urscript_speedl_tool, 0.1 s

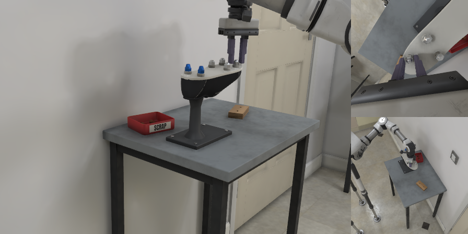R 189 178 1230, 0 100 1, -95 0 -32, 25. Base. Camera 392, 1 28 96, 100 -3 0

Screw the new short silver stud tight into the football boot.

speedl(in_tool([0.004, -0.004, -0.004, 0.05, 0.01, -1.68]), a=5)
rq_move(197)
set_base([0.000, 0.000, 0.00])
